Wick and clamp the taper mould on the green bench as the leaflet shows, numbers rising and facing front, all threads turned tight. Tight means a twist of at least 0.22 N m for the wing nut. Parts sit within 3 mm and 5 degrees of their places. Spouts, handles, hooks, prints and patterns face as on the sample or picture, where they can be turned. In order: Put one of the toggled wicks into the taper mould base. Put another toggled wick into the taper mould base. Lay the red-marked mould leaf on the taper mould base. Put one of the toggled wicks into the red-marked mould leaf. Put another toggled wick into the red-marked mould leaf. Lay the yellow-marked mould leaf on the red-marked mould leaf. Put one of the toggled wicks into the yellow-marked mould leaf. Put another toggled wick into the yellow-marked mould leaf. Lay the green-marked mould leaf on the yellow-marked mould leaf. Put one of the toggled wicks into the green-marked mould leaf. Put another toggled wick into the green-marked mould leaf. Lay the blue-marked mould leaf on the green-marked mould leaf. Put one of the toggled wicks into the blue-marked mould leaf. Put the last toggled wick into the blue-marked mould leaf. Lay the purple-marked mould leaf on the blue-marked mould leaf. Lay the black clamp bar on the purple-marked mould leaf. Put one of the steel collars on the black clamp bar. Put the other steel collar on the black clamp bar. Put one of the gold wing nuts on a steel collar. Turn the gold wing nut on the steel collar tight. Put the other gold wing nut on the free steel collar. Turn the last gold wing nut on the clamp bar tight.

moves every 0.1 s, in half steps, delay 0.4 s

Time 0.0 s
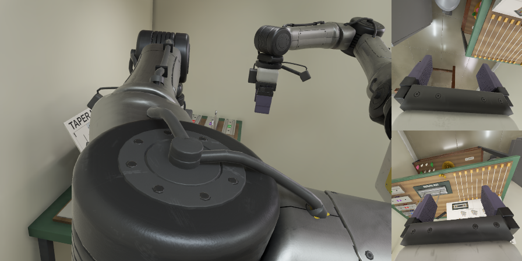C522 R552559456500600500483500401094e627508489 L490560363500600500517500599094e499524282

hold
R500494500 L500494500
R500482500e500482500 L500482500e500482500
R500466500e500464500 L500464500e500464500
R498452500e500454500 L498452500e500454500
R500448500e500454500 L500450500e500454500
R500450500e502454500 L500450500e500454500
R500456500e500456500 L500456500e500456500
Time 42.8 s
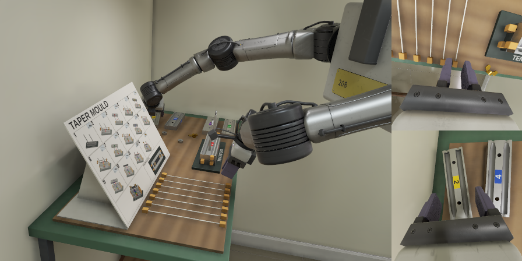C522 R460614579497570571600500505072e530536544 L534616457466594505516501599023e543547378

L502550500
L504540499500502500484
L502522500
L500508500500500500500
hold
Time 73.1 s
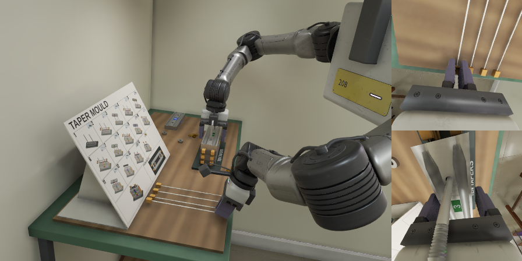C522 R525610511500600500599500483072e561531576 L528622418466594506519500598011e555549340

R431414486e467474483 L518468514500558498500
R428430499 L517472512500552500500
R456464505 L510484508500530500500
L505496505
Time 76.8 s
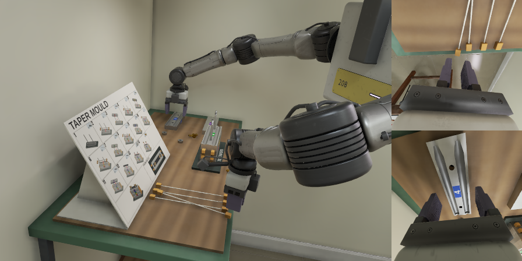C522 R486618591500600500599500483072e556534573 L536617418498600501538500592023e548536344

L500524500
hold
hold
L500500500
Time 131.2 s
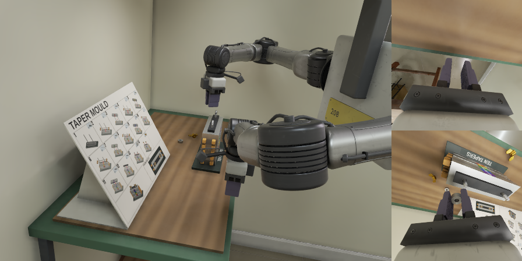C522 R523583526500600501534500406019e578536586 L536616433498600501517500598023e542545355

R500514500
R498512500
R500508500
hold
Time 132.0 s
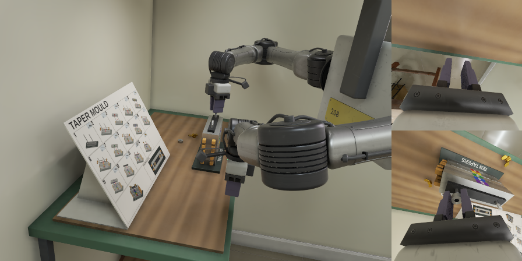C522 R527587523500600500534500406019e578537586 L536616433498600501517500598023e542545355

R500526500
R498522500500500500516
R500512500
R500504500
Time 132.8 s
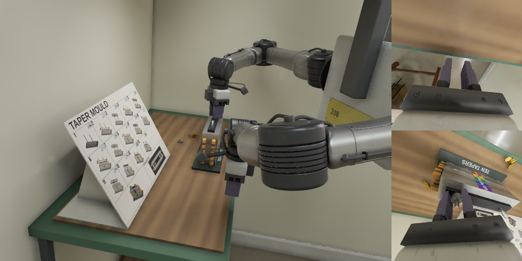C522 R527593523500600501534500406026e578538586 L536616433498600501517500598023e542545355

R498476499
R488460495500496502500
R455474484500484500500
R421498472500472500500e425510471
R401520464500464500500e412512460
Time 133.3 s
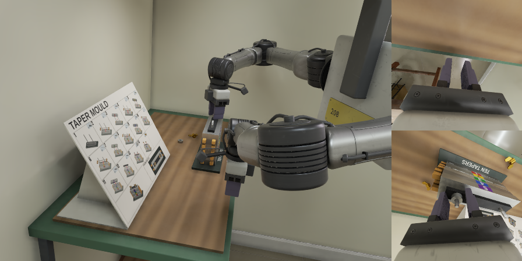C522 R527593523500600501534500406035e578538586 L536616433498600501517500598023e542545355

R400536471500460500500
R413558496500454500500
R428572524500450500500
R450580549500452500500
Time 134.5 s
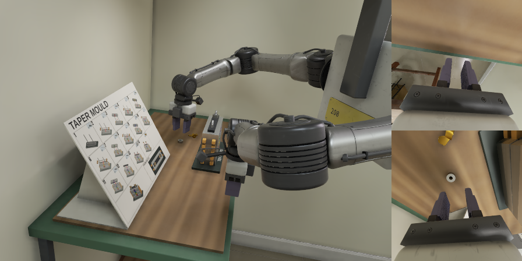C522 R495614531500600500588500452035e559546576 L536616433498600501517500598023e542545355

hold
hold
R502522500
R502544500
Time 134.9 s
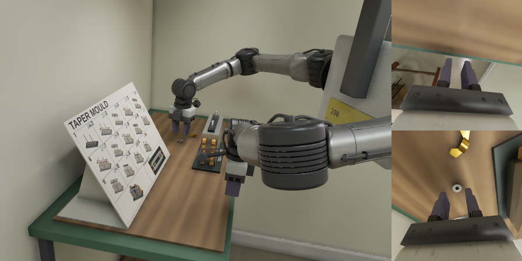C522 R494618535500600500591500458035e560547577 L536616433498600501517500598023e542545355

R502552500502498500500
R500542500502498500473e490508492
R500524500
hold
hold
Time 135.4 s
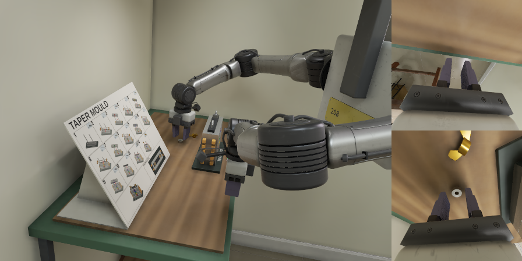C522 R495624535500600500591500458035e560548576 L536616433498600501517500598023e542545355

hold
hold
R500496500
R500474500
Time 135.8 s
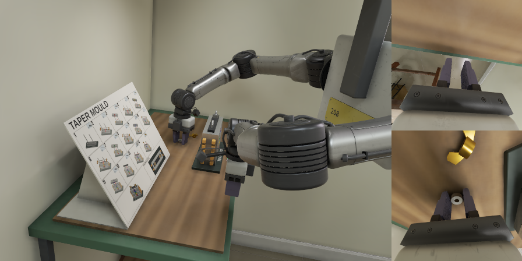C522 R495628535500600501591500459023e558550575 L536616433498600501517500598023e542545355

R502448493
R514426472
R526412453
R532406439
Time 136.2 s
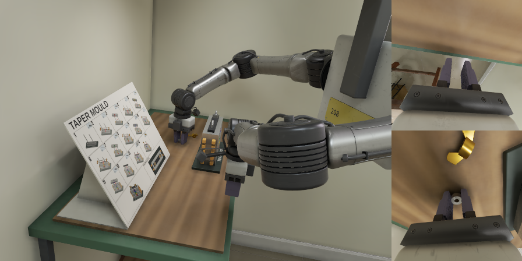C522 R495627535501600501591500459020e558550575 L536616433498600501517500598023e542545355

R533406432
R535408432
R533410432498502500500
R531420439e481478490
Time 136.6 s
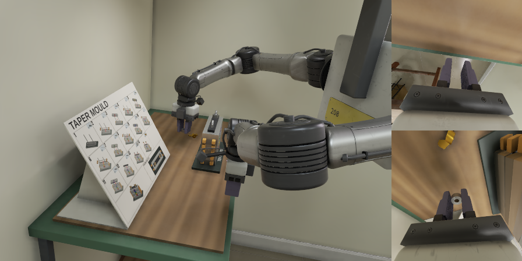C522 R498611528500600501591500459020e560546577 L536616433498600501517500598023e542545355

R527432448
R518452465
R511470479
R507486488
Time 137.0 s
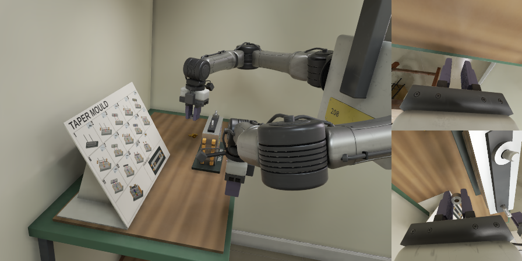C522 R506591514499600500591501458019e559542577 L536616433498600501517500598023e542545355

R504492493
hold
hold
hold
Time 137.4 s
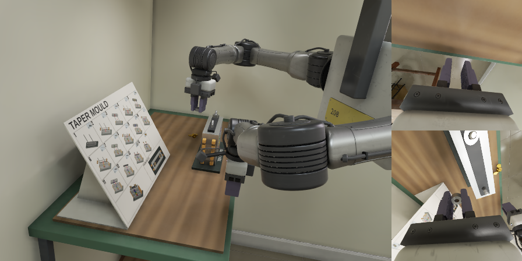C522 R509582507500600500591500458019e556539575 L536616433498600501517500598023e542545355

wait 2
R513504487
R531506474
R543510465
R545510464
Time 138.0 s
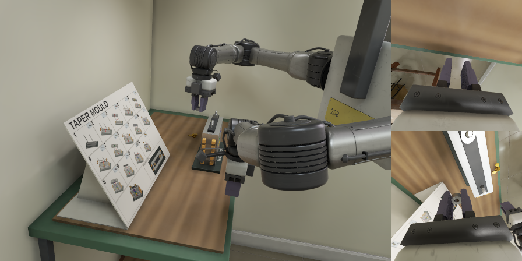C522 R510582507500600500591500458019e555539574 L536616433498600501517500598023e542545355

R536508471
R526506479500498498500
R519504485
R512504489
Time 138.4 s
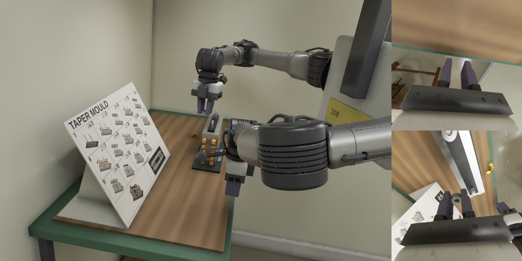C522 R516583501499600500591501458019e554539574 L536616433498600501517500598023e542545355

R507508494
R502512500
R500514500
R500514500
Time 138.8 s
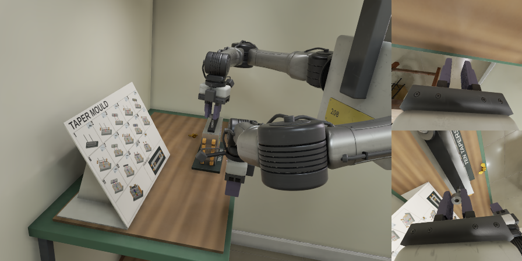C522 R522584497500600500591500458019e552540572 L536616433498600501517500598023e542545355

R500508500
hold
hold
R500512500
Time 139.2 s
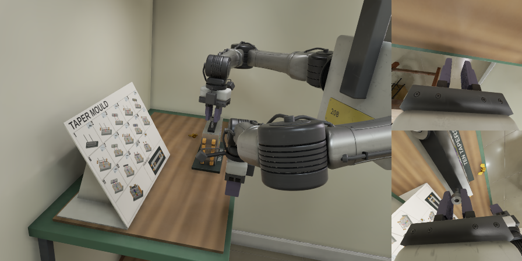C522 R522587496500600500591500459019e552541572 L536616433498600501517500598023e542545355

R500522500
R500526500
R500522500500500500516
R500512500
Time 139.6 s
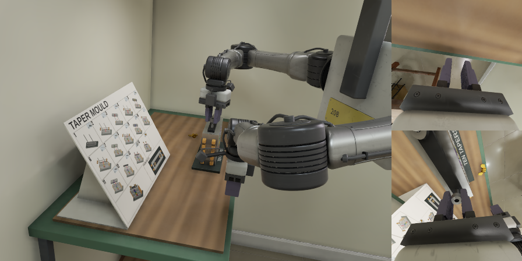C522 R522588496500600500591500458019e552541572 L536616433498600501517500598023e542545355

R500504500
hold
hold
hold
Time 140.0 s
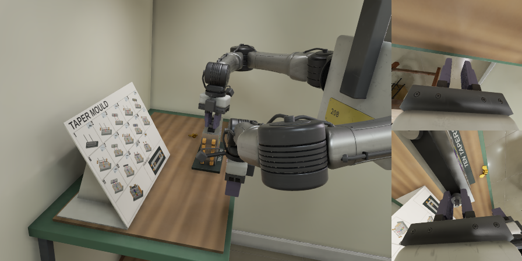C522 R522593496500600500591500458019e552543572 L536616433498600501517500598023e542545355

R500496500
R500480500
R500464500
R498462500
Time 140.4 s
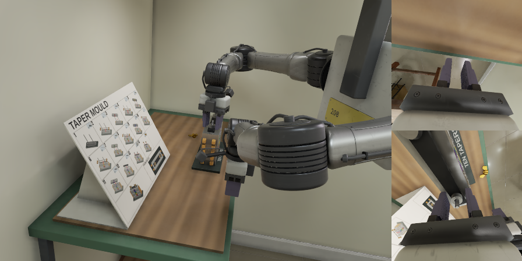C522 R522593496500600500591500458035e552543572 L536616433498600501517500598023e542545355

R500468500e498484499
R500482500e498484499
Re500494500
hold
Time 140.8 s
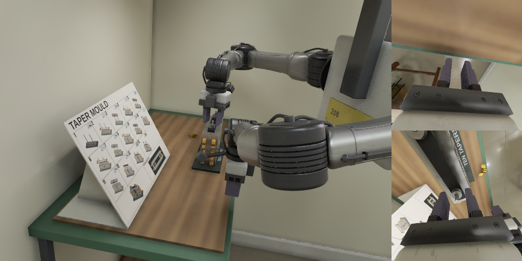C522 R522588496500600500591500458035e552542572 L536616433498600501517500598023e542545355

hold
R500500500 L500500500
R500492500 L500492500
R500480500e500480500 L500482500e500482500
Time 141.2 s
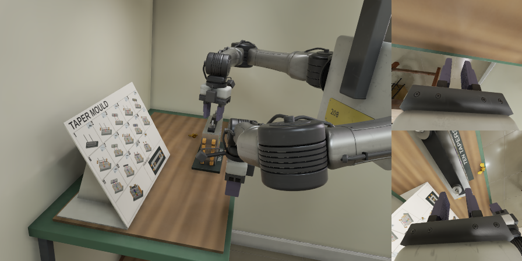C522 R522585496500600500591500458035e552540572 L536616433498600501517500598023e542545355

R500468500e500464500 L500468500e500466500
R500458500e500456500 L498456500e500456500
R500450500e500456500 L498448500e500452500
R500444500e500452500 L500446500e500450498
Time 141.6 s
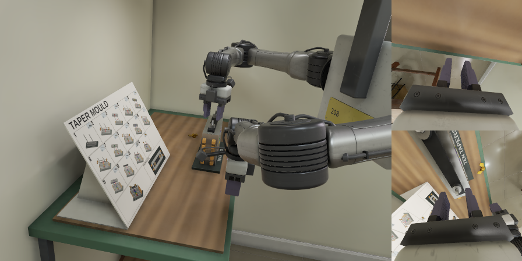C522 R522584496500600500591500458035e552540572 L536615433498600501517500598023e542545355

R500454500e500456500 L500456500e500456500
R500458500e500458500 L500458500e500458500
R500458500e500456500 L502458500e500458500
R500460500e500460500 L500460500e500460500
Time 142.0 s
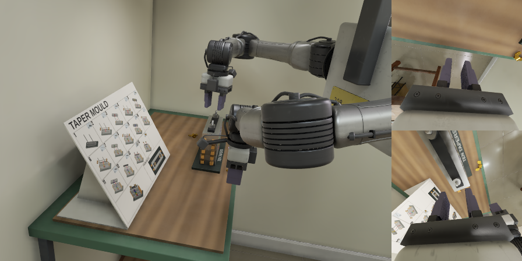C522 R522574496500600500591500458035e552531572 L536605433498600501517500598023e542536355

R500462500e500462500 L500462500e500462500
R500462500e500460500 L500460500e500460500
R500462500e500460500 L500462500e500460500
R498460500e500460500 L500462500e500462500
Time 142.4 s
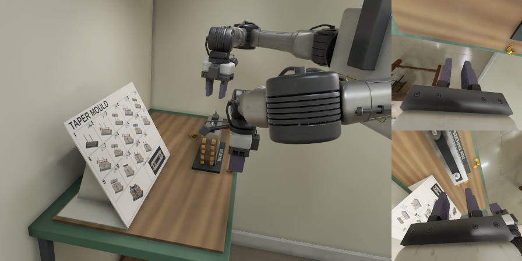C522 R522564496500600500591500458035e552521572 L536596433498600501517500598023e542526354

R500460500e500460500 L500460500e500460500
R500462500e500460500 L500460500e500460500
R500466500e500462500 L500466500e500462502
R500474500e500466500 L500476500e500470502
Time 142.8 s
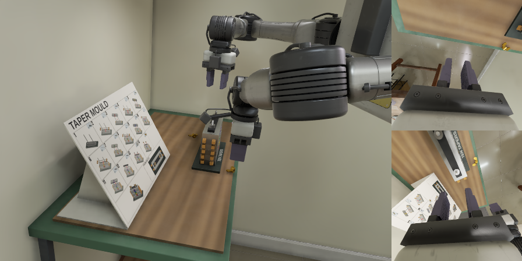C522 R522556496500600500591500458035e552513572 L536587433498600501517500598023e542518354

L500488500
R500498500
hold
R500496500
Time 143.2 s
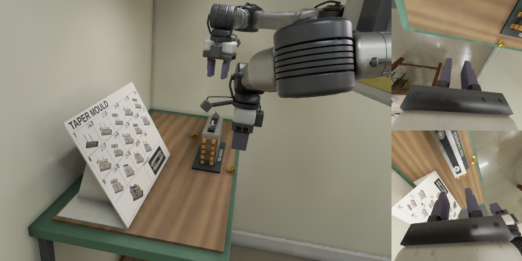C522 R522548496500600500591500458035e552505572 L536580433498600501517500598023e542510355

hold
hold
B500500491
B500499475
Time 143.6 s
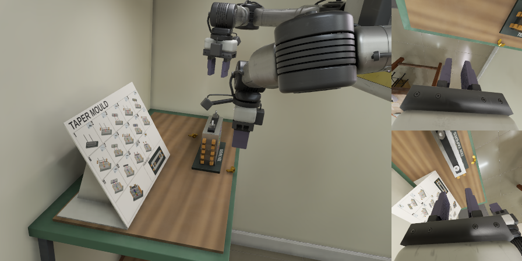C522 R522547496500600500591500458035e552502572 L536579433498600501517500598023e542508355

B499499458
B499499448
B500499449
B500499461
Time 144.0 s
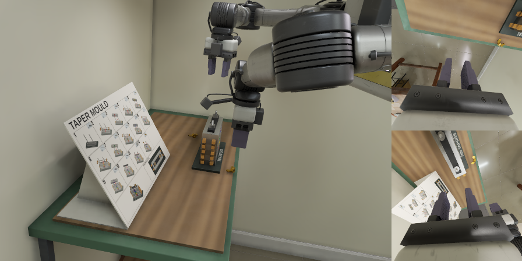C522 R523547498500600500590500457035e553502573 L536579434498600500519500598023e541508355

B500499481
hold
hold
hold
